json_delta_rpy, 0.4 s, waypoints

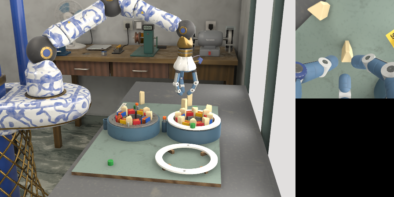R 616 33 102, 0 0 -100, 15 -99 0, 22, tips 0 -19 147, 17 10 147, -17 10 146. Base. Camera 421 -1359 528, 3 95 -31, 100 -4 -1

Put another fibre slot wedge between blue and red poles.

{"arm": {"position": {"x": 1.0, "y": 0.8, "z": -10.3}, "rotation": {"roll": 0.4, "pitch": -0.5, "yaw": 0.0}, "thumb": {"thumb_x": 0.0, "thumb_y": 0.3, "thumb_z": 0.0}, "index": {"index_x": 0.0, "index_y": 0.1, "index_z": 0.0}, "middle": {"middle_x": 0.3, "middle_y": 0.1, "middle_z": 0.0}}, "base": {"forward": 0.1, "left": 0.0, "turn_left": 0.0}}
